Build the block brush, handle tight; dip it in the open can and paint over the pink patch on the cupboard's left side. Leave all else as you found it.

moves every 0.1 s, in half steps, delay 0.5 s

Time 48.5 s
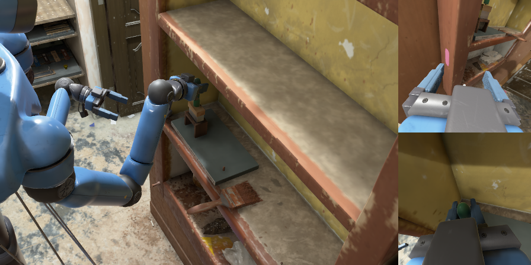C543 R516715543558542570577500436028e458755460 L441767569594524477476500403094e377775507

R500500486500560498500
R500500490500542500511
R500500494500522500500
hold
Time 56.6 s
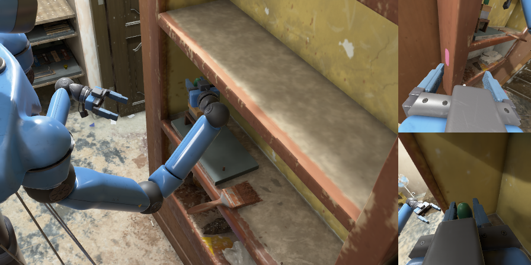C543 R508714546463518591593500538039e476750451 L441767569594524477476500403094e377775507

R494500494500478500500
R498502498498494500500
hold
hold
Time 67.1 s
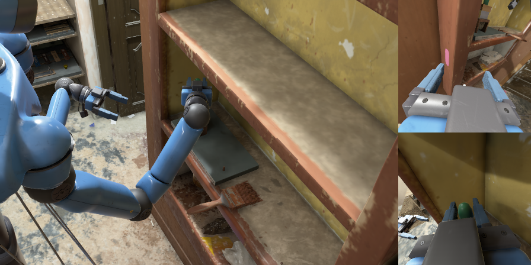C543 R510713547493518598600500507039e467757449 L441767569594524477476500403094e377775507

R488498488500448500500
R490500490498460500500
R494500494498480500500
hold
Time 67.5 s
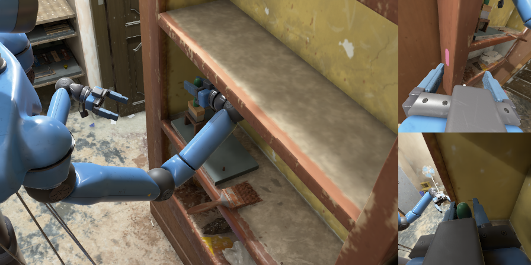C543 R506713545438517576577500563039e484741455 L441767570594524477476500403094e377775507

R500502498500500500500
hold
hold
hold
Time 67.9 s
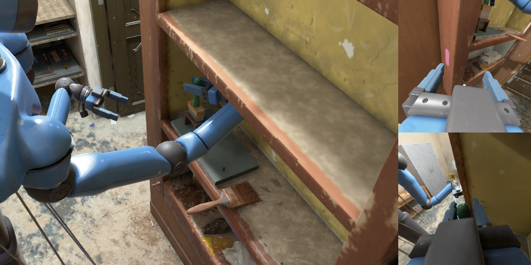C543 R504713543415517550551500586035e492721464 L441767570594524477476500403094e377775507

R504502506498518500500
R508504510500536500500
R510504510500550500500
R512504510500560498500
R516504512498568500500
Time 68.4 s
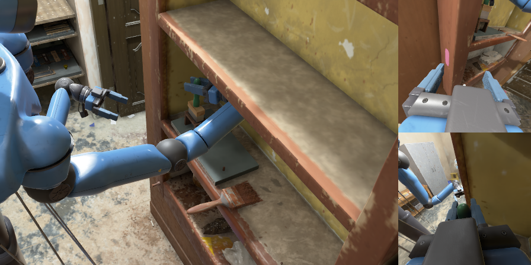C543 R504713542415517550550500586029e493719464 L441767569594524477476500403094e377775507

R520504513498574500500
R522504511500578500500
R524504507500578500500
R524504503500576500500
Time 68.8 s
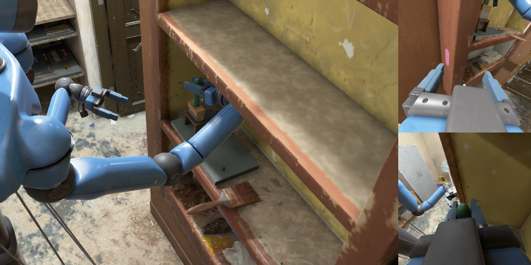C543 R505713544428517568569500573029e488732459 L441767569594524477476500403094e377775507

R522504499500576502500
R522502497500572502500
R520502493500568502500
R518502491500568500500
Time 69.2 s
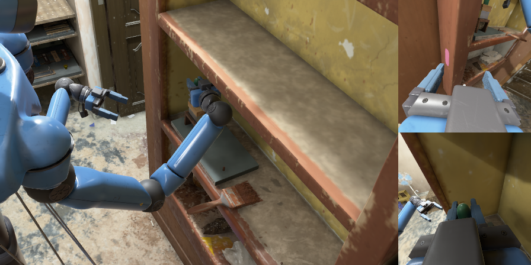C543 R509713547474518595596500527029e475751451 L441767569594524477476500403094e377775507

R516502488500568500500
R514502486500566500500
R512502484500568500500
R513502482500570502500
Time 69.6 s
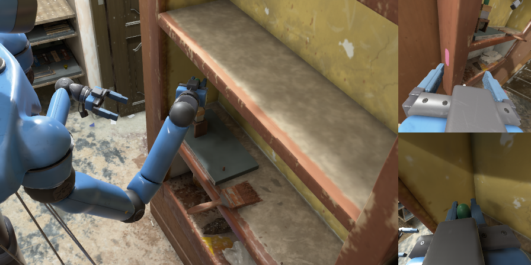C543 R514713547528518594596500472029e461760449 L441767569594524477476500403094e377775507

R511502480500572502500
R507502478500576500500
R503500478500574500500
R499500482500560500500
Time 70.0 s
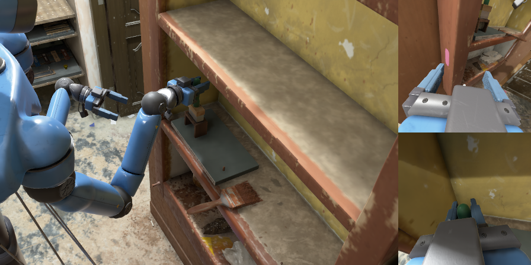C543 R517713544570518570571499429029e450761455 L441767569594524477476500403094e377775507

R496500488500540500510
R496500492502520500500
hold
hold
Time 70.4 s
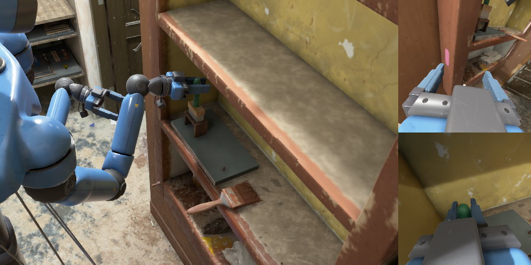C543 R520713540596518523524499403029e445754468 L441767569594524477476500403094e377775507

R500498502500492500500
R502500508500476502500
R502502512500458502500
R497500518500436500500
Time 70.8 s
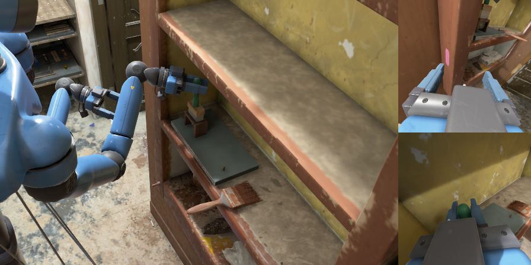C543 R520713538598517492492499400035e444746476 L441767570594524477476500403094e377775507

R493500520500422500500
R491498518500422500500
R490498516500428500500
R488500516500432500500
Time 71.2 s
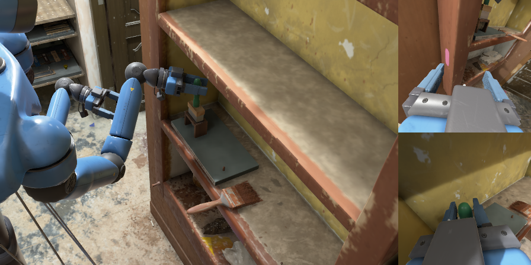C543 R520713538598518500500500400039e444748474 L441767570594524477476500403094e377775507

R486502516500432500500
R484500514502432500500
R482500511502434502500
R482500507500432502500
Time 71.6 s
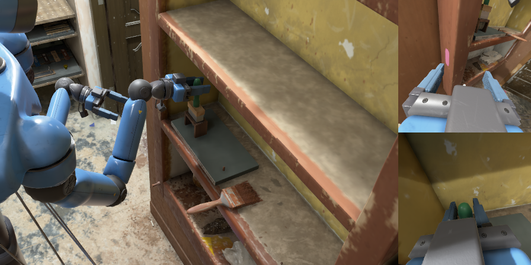C543 R519713543585518550551500414039e447758460 L441767569594524477476500403094e377775507

R482500503498428500500
R480502501500426500500
R478502501500420502500
R476502497498414502500
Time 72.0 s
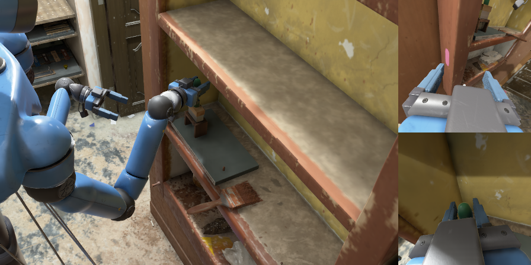C543 R515713546550518585586500450039e455761451 L441767570594524477476500403094e377775507

R478500491500414500500
R480498487500424500500
R482498487500432500500
R484498486500438500461
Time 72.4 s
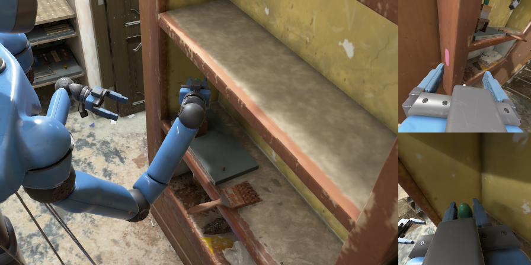C543 R511713547500518598600500500039e467757449 L441767569594524477476500403094e377775507

R488498488498448500500
R492498490498462500500
R494500494498480500500
hold
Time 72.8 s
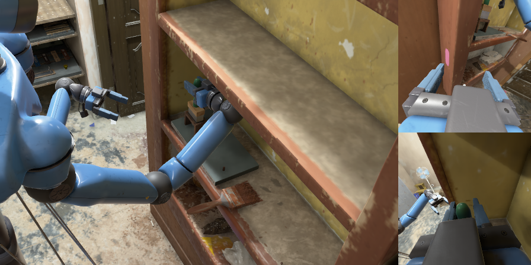C543 R506714545443518580581500558039e484741455 L441767570594524477476500403094e377775507

R500500498500500500500
hold
R500500500
hold
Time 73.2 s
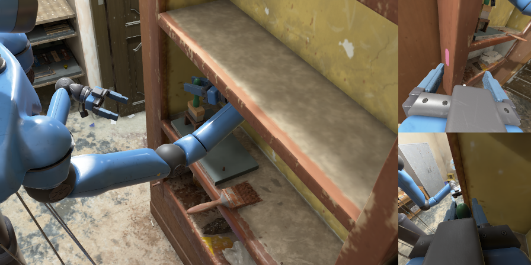C543 R504713543416517552553500585031e492721464 L441767570594524477476500403094e377775507

hold
R502502504498518500500
R506502510498536500500
R510502510500550500500
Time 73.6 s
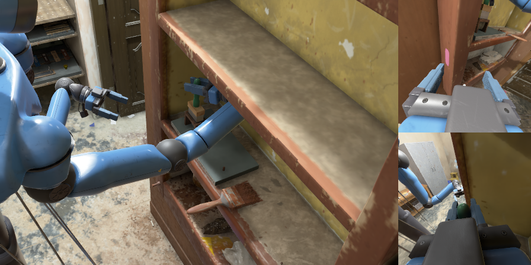C543 R504713542415517550550500586029e493719464 L441767569594524477476500403094e377775507

R512502510500558500500
R516502510500566502500
R520502513498574502500
R520502511498578502500
R520502507500578500500
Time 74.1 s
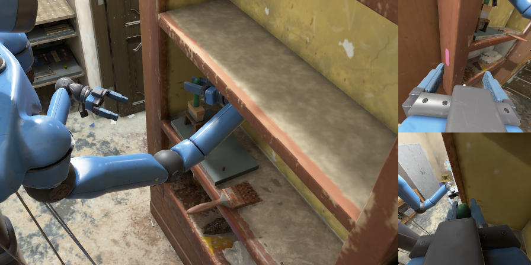C543 R505713544425518564565500576029e490727461 L441767570594524477476500403094e377775507

R522502503500576502500
R522502499500574502500
R520502497500572502500
R518502495500570502500
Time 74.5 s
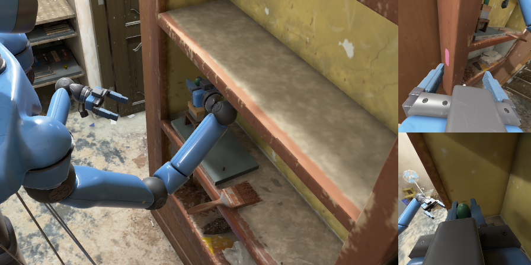C543 R508713546467518593594500534029e479747452 L441767569594524477476500403094e377775507

R516500492500566502500
R514500490500566502500
R514500486500566502500
R512500484500568502500
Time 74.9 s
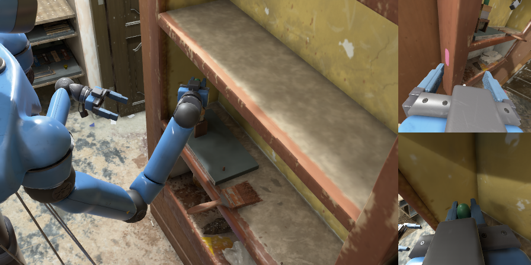C543 R513713547522518596598499478029e464759449 L441767569594524477476500403094e377775507

R510500484500570502500
R509500482500572500500
R507500478500576500500
R503500478500574500500
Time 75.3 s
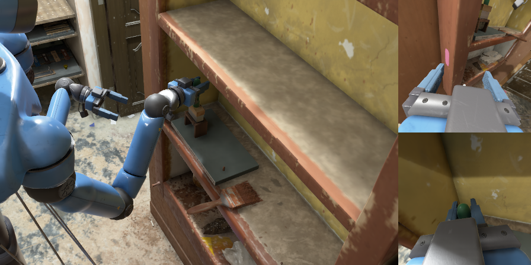C543 R517713545565517574575499434029e452761453 L441767569594524477476500403094e377775507

R498498484500560500500
R496498488500540502510
R498498494500520502500
hold
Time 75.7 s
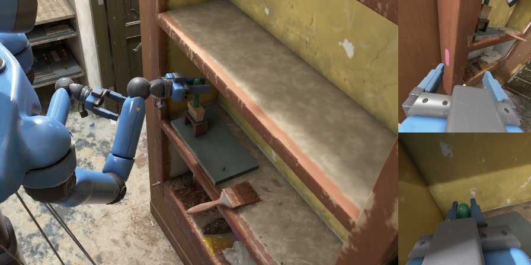C543 R520713541594517531531500405029e446757463 L441767569594524477476500403094e377775507

hold
R498498500502492500500
R500500506500476500500
R502502512500458500500
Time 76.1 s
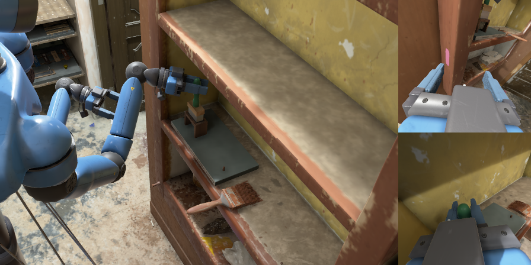C543 R520713538598517493493499400030e444746476 L441767570594524477476500403094e377775507

R499502518500436502500
R493500522500422502500
R489498518500422500500
R488498516502428498500
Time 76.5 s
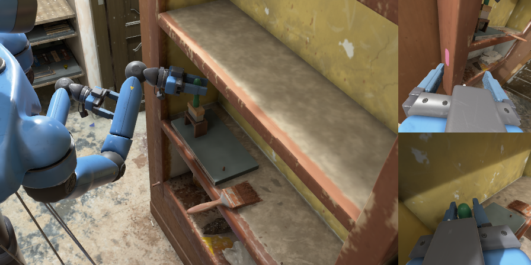C543 R519713538598518497497500400039e444746476 L441767569594524477476500403094e377775507

R488500516502430500500
R486502516500432500500
R486500514500434500500
R484500512500434500500
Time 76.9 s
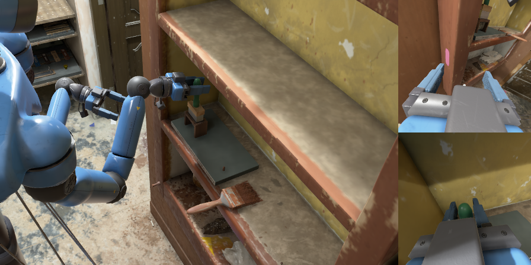C543 R519714542588519544545500410039e446756464 L441767570594524477476500403094e377775507

R482500507500432500500
R480502503500428502500
R480502501500426502500
R478502501498420500500
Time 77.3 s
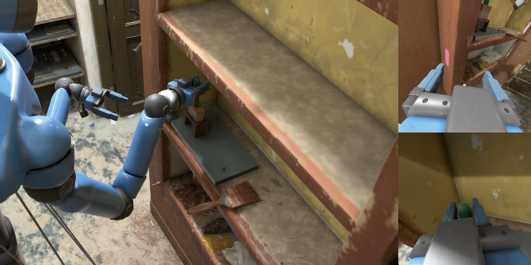C543 R516713545555518582583500444039e452761453 L441767569594524477476500403094e377775507

R476500497498412500500
R478498491500414502500
R482498487500424502500
R482498487500432500500
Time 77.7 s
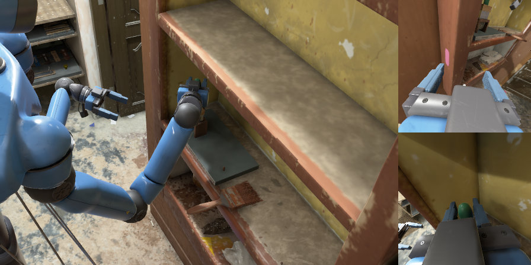C543 R511713547507518598600500493039e464759449 L441767569594524477476500403094e377775507

R484498486500440500461
R486498488500448500500
R490500490498460500500
R494500494498480500500
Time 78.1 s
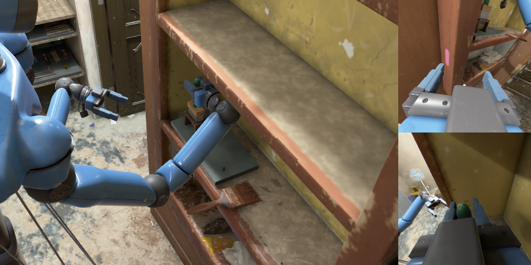C543 R507714546448518584585500553039e480745453 L441767570594524477476500403094e377775507

hold
hold
hold
hold
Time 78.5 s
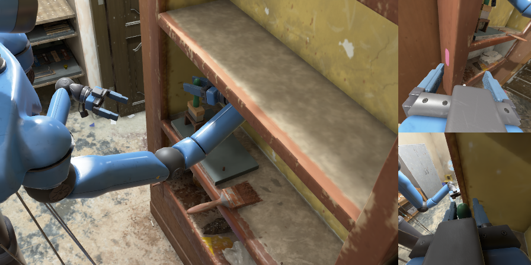C543 R504713543418517554555500584036e491725462 L441767569594524477476500403094e377775507

R504502504498516500500
R508502510498536500500
R510502510500550500500
R512502510500558500500
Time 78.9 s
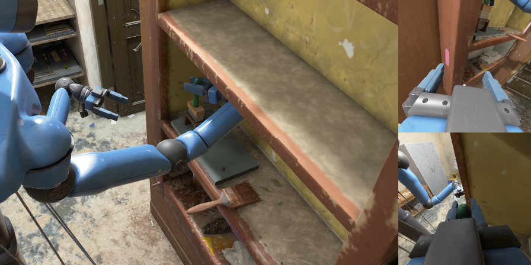C543 R503713542415517550551500586029e492720464 L441767569594524477476500403094e377775507

R516504512498566500500
R520504513498574500500
R520504511498578500500
R522502507500578500500
